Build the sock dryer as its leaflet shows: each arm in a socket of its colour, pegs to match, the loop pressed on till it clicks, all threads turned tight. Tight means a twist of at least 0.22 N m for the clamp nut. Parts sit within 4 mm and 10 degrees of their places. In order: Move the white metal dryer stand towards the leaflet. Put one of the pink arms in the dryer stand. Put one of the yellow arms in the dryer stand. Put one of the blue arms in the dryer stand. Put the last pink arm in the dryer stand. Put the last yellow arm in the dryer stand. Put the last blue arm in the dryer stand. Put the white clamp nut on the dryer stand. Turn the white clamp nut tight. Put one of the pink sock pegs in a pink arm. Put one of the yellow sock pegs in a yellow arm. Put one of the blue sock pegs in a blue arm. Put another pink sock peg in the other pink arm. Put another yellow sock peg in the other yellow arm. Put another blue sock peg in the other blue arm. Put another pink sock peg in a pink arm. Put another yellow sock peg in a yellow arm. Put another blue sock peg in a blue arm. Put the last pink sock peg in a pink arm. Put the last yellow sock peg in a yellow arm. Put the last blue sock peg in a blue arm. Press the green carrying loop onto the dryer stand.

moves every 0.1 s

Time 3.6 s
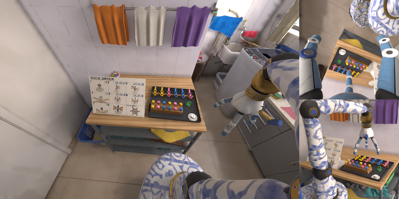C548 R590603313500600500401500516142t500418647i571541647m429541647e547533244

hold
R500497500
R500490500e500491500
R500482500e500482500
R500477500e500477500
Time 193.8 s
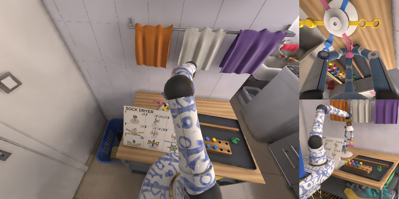C548 R561650386504600499592497538019t500483646i515508646m485509646e527563316

hold
hold
hold
R501503500499500500500
R501505500
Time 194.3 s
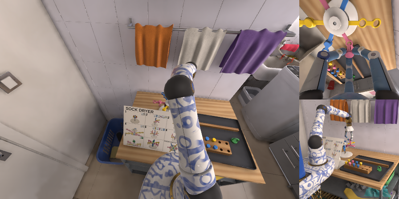C548 R561650386503600498592497538019t500483646i515508646m485509646e527563316

R501505500
R500504500
R500504500
R500504500
R500503500
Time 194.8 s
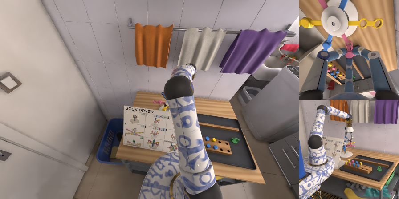C548 R561653386503600498592497538019t500483646i515508646m485509646e527564317

Ri487494493m512494494
hold
hold
R500506500
R500512500
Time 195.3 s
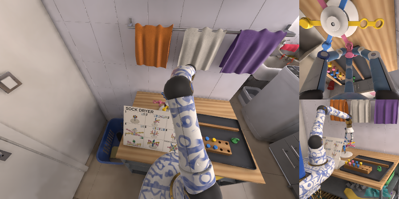C548 R561655386503600498592498538019t500483646i515509646m485509646e527564317

R500520500
R501523499e497510507
R500519499e498508505
R500512500t500507497i491495496m509495496e499505503
R500506500501500501500t500502499i497498499m503498499e500503502
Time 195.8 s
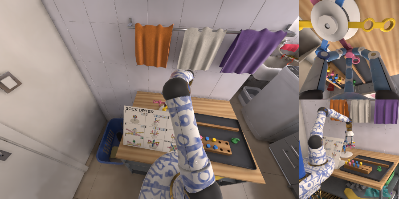C548 R561663386503600498592498538019t500483646i515509646m484509646e526568320

R500502500t500499500i501500500m499500500e500501501
R500502500500500500500t500498501i501500500m499500500
Rt500498500i501501499m498501499
Rt500498499i501501499m497501500
Rt500496499i503502499m495503500
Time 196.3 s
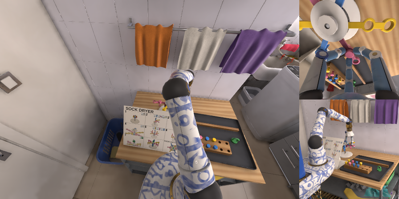C548 R561664386503600498592498538024t500480646i518510646m483510645e526568320

Ri503502500m495503501
Ri501501501m495503502
Rm495503502
Rt500499501i500500501m499501501
Ri501501500
Rt500499501m501499500
Rt500499500
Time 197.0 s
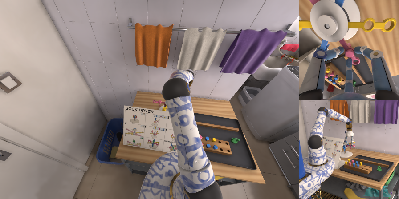C548 R561664386503600498592498538032t500476647i520512646m479512647e526568320

hold
R500498500i501500500
R501492498
R504486492
R513489474
R523496455500500501500
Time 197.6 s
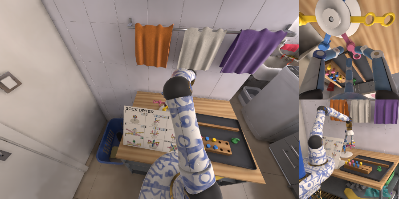C549 R564660381503600499592498538033t500476646i521512646m479512646e526564316

R531502445
R535506443
R538509444
R540510446500500501500
R543512448e525490492
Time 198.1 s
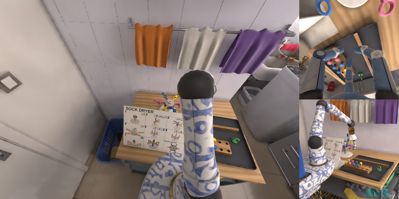C548 R582663353501600500592499538033t500476646i521512646m479512646e536551306

R545513450
R546514452
R546515455
R542516462500500500500
R536516470
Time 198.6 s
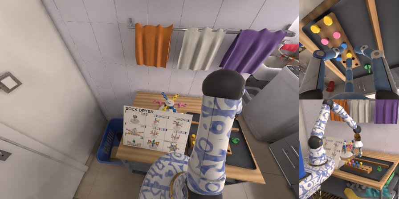C548 R606671329500600500592500538033t500476646i521512646m479512646e553550305

R524515481
R513513490
R505508497
R502504499
hold
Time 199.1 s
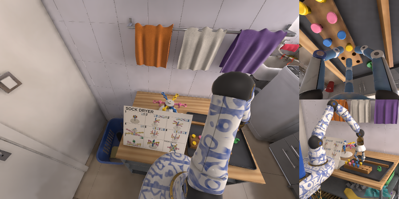C548 R613677323500600500592500538033t500476646i521512646m479512646e560553307

hold
hold
hold
R499504500
R499508500500499501500
R500513500
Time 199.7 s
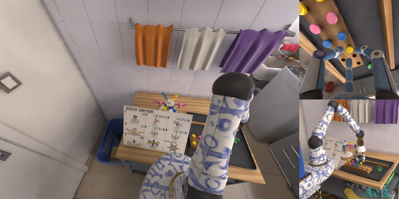C548 R613679323499600500592501539033t500476646i521512646m479512646e561554308

R500516500t500502500i498499500m502499500
R500513500t500505500i493496500m504498500
R500508500i494497500m504498500
R500503500t500505500m504498500
Rt500505500i496498500m504498500
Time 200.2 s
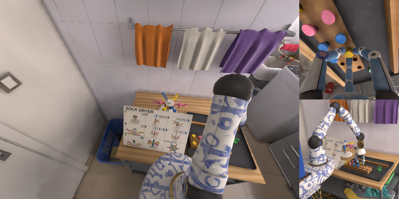C548 R613684323499600500592501539022t500481647i516509646m483510647e564557310

R500500500m504497500
Rt500503498i495497497m505497497
R500497500t500506496i490494494m510494494
R500492500t500510495i486492492m514492492
R500483500i487493493m513493493
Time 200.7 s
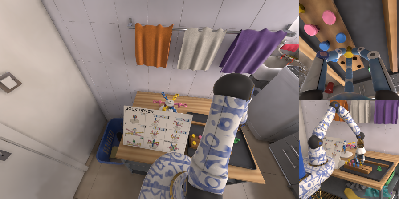C548 R613682323499600500592501539019t500482646i514508646m484509646e564556309

R500475500e486489492
R500471500
R500470500
R500477500
R500486500
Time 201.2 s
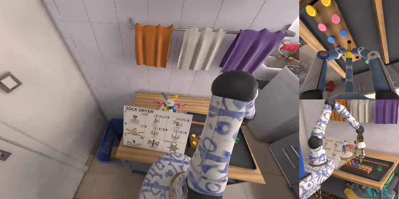C548 R613668323499600500592500539019t500483646i514508646m484509646e557550304

R500494500
hold
R500499500
hold
R499499501
R496494506
R490488514
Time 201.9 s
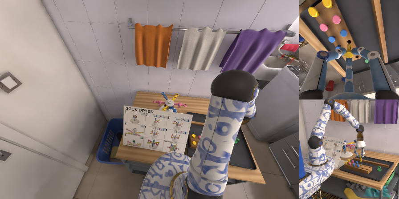C548 R612666324499600500592501539019t500483646i514508646m484509646e556549303

R480482528
R470479541
R464478549500499500500
R463479552
R462481553e475508510
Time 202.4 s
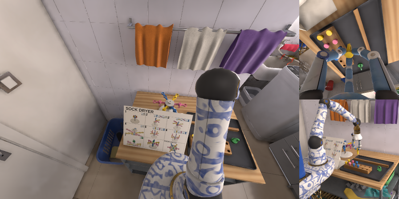C548 R597655345500600500592500540019t500483646i514508646m484509646e544548303

R461482555
R460484555
R462485554500499500500
R461486555
R461488556501499501500
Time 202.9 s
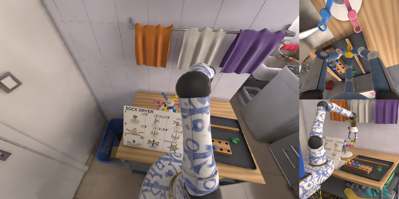C548 R576647374501600499591500540019t500483646i514508646m484509646e533556311

R460491556
R462493555
R466500549501499500500
R472507541
R482512527
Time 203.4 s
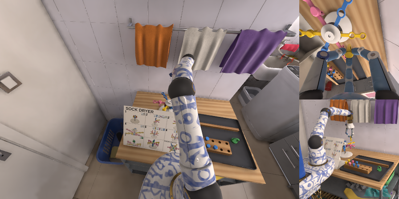C548 R556645400501600499591500542019t500483646i514508646m484509646e532572324

R492514513
R498511504
R501505501
hold
R501500500
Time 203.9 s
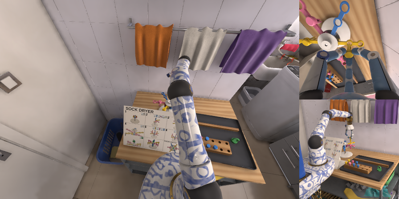C548 R554650404500600500591500542019t500483646i514508646m484509646e532576326

hold
hold
R500502500501500501500
R500504499
R500504499500500501500
R500503500
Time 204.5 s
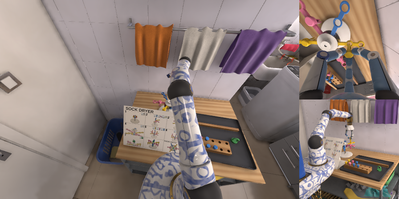C548 R554651404499600501591501542019t500483646i514508646m484509646e532576326

R500504500
R500505500
hold
R500501500
hold
hold
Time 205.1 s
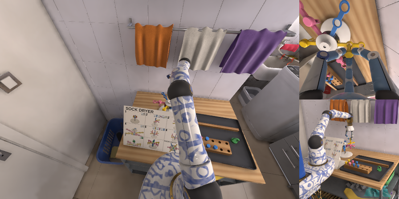C548 R554653404499600500591501542019t500483646i514508646m484509646e532576326

R500506500e496504502
R500513500
R500520501500500499500
R499523501
R500520500
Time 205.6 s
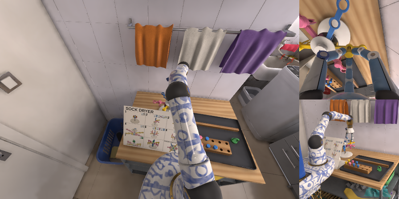C548 R554661404499600500591500542019t500483646i514508646m484509646e530580328

R500513500500500499500t500507497i491495496m509494496
R500506500t500502499i497498499m503498499
Rt500499500i501500500m499500500
Rt500498500i501500500m499501500
Rt500498500i502501500m499501499
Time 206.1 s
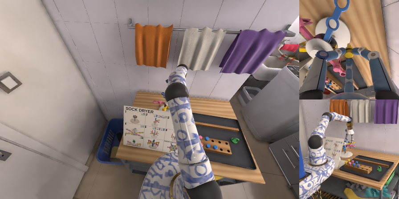C548 R554664404500600500591500542021t500482646i515509646m482510647e530581329

Rt500497500i503501500m499501499
Rt500495500i505502500m497502499
Rt500494501i505502501
Rt500494501i505503501m499501500
hold
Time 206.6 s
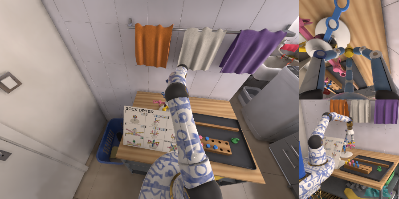C548 R554664404500600500591500542029t500477645i518510645m480512646e530581329

Rt500498501i504502501
Rt500501501
Rt500502500i505502502
hold
Ri501500501m499500501
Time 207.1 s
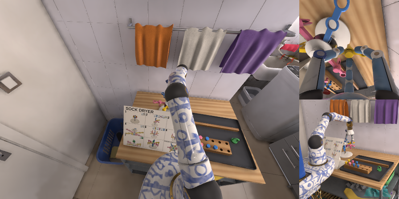C549 R554664404500600500591500542032t500476646i522512646m480512646e530581329

R501498500i499500500
R501490499t500499501
R503483495t500499500
R513481477t500499500
R524484459
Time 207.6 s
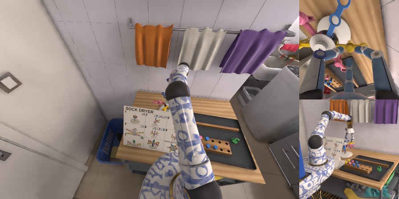C549 R556659400500600500591500542033t500476646i521512646m479512647e530576325

R531491447
R533498443499501500500e502466474
R535504442e505472477
R535506441
R535508440499501500500
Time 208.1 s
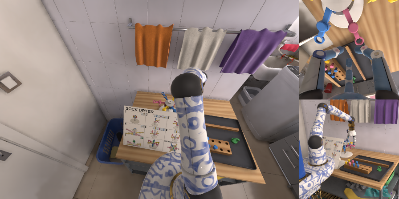C548 R574658372500600501591500541033t500475646i521512646m479512647e532557312

R535510441
R536512442
R535512442
R534513442499501500500
R535514442e522494492
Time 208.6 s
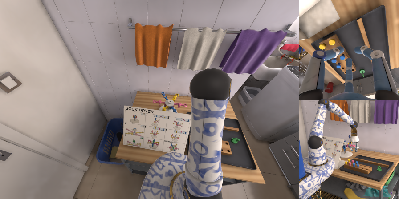C548 R592664341499600501592500540033t500475646i521512646m479512647e543548303

R535516443e524497495
R533517446499501499500e528499496
R529517451
R524516460
R516514474
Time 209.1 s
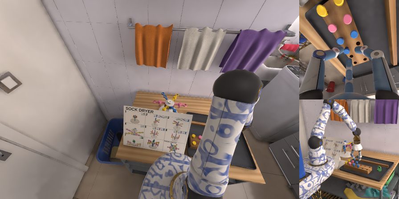C548 R608673315499600500592500539033t500475646i521512646m479512647e558548301

R509513486
R503509494
R501504498
R500501500
hold
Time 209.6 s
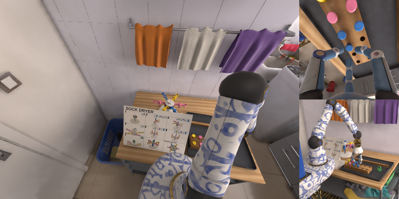C548 R611677311500600500592500539033t500475646i521512646m479512647e562549302

hold
hold
R500504500500501500500
R500508501
R500513501
R499516500t500502500i498499500m503499500
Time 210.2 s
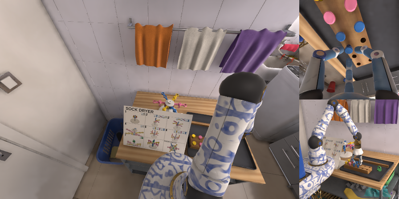C548 R611681311500600500593501538033t500475646i521512646m479512647e563551304

R499514500t500508500i496498500m505497500
R500509500t500507500i496498500
Ri496497500m505497500
Rt500504500i496497500m504498500
Rt500501500i499499500m501499499
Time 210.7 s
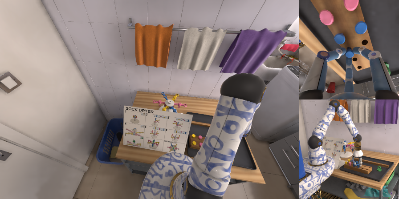C548 R611684311500600500593500538021t500483647i517510647m484509647e566553305

R500499500t500504498i494497497m506497497
R500496500t500508496i489494494m511494494
R500491500t500511494i486493492m514492492
R500483500t500510495i487493493
R500476499
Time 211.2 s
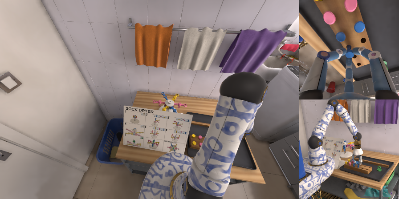C548 R611679311500600500593500538018t500484646i516509646m485508646e564551303

R500471500t500509496
R499471500m513493493
R500477500
R500486500
R500494500
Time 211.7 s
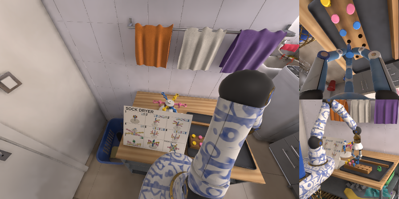C548 R611667311500600500593500538018t500484646i516509646m485508646e557545296

R500498500
hold
hold
R498493504
R494485511e486496497
R485478526
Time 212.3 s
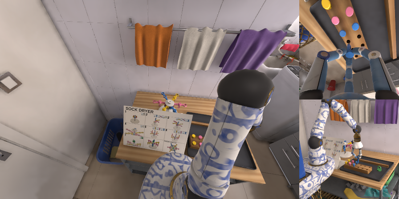C548 R610664313500600500593500538018t500484646i516509646m485508646e554544295

R477475540
R471476549
R467480553
R464483555500500500500
R463484554500499500500
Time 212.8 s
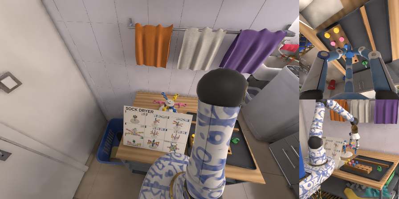C548 R594653338501600500593500538018t500484646i516509646m485508646e541544296

R462486553e477510513
R461488553501499500500
R460489553
R460490553
R459491552501500500500
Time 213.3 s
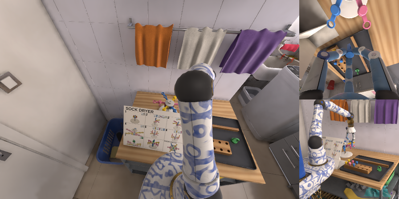C548 R573646366502600500592499539018t500484646i516509646m485508646e530551304

R457493551
R456494550501499500500
R456496550
R455499550e488533525
R455502548
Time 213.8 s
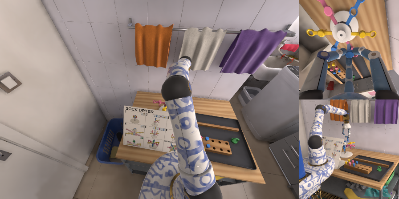C548 R549643392502600500592498539018t500484646i516509646m485508646e523565316

R459507541501499500500
R468511533
R480514520
R491515510
R498510503
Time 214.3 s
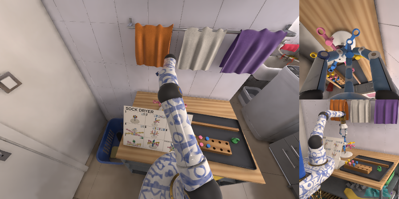C549 R534649406503600500591497540018t500484646i516509646m485508646e523580326

R501505501
R501501501501500500500
hold
hold
hold
R501501499501500500500
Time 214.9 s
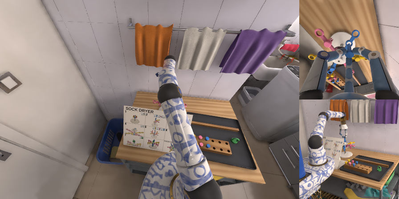C548 R534650407503600501592497540018t500484646i516509646m485508646e522580326

R501503499
R500503499
R500503500
R500504500
R500505500
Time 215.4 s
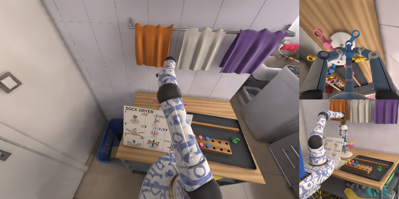C548 R535652407503600502592497540018t500484646i516509646m485508646e522579326

hold
hold
hold
R500506500
R500513500500500501500
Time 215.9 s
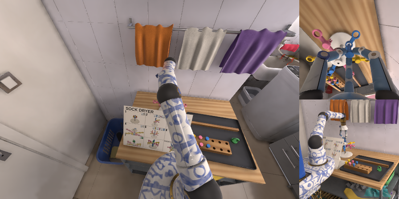C548 R534654407503600502592497540018t500484646i516509646m485508646e522580326

R500520500
R500523500
R500520500
R500513500t500507497i491495495m510495495
R500506500t500502499i497498499m504498499
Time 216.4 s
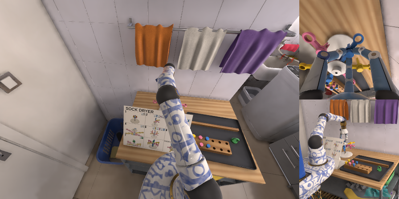C548 R535664407502600501592498540019t500484646i516509646m485508646e521583327

Rt500499500i501500500m500501500
Rt500499500i501501500m498501501
Rt500499500
Rt500498500i502502500m497502501
Rt500496500i503503500m495503501
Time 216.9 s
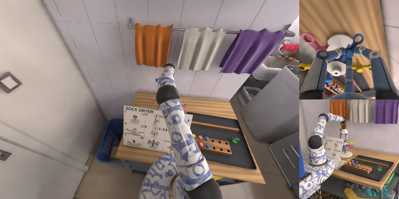C548 R534664407502600502591498540022t500481646i518510646m485509645e521583327

Ri503503500m494504501
Ri503503500m493504501
Ri503503501m493504502
Ri503502501m493504502
Ri503502501
Rm494503502
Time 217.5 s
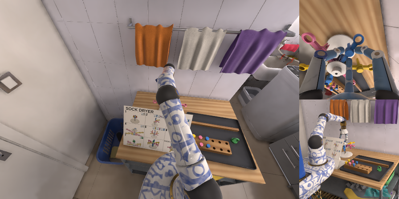C548 R534664407502600502591498540030t500478646i521513645m481511645e521583327

Rm494503502
Ri501500501m494503503
R501500499i498498500
R501493499i497498500
R504485498m496502502
R520480490500505500500t500499500i499500500m502499499
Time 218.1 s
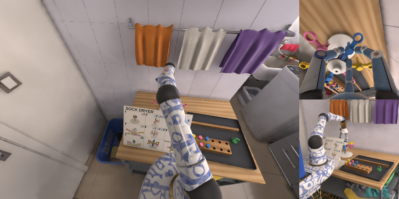C549 R535661406502600501592498540034t500478646i520512646m475514648e521582326

R538481480500511501500t500498500i501500500m504498499e506476489
R549486470500515501500
R551492464500517501500
R550498459499518500500
R548501456499519500500
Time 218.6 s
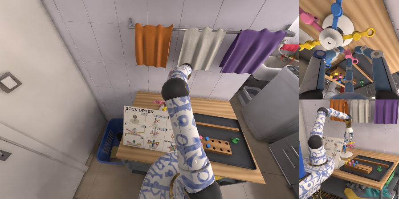C548 R558655391500600502599499515033t500476646i521512646m479512647e526568319

R544504452499519500500
R540506449499519500500e505483486
R536507446499519500500e504484486
R532508445499519500500e505484486
R527510442498520500500
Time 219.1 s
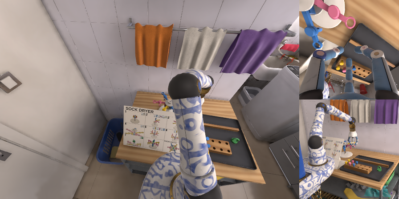C548 R579658364500600502598500481033t500476646i521512646m479512647e529557311

R523512440498520500500
R518514439499519500500
R514516439499518500500
R510518439498517500500
R506520441498516500500e508493492
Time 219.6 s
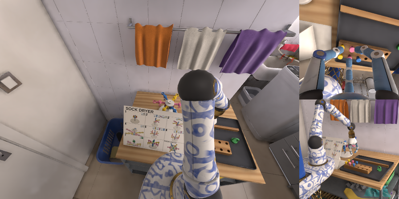C548 R588666333500600501586501449033t500476646i521512646m479512647e534549303

R501521450499513500500e508496496
R498521462499510500500
R498519477499506500500
R500515489
R500509497
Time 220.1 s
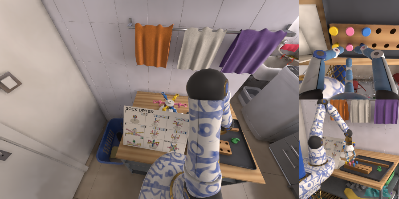C548 R588676315500600501577501436033t500476646i521512646m479512647e540549304

R500504499
hold
hold
hold
R500504501
R500508501499501500500
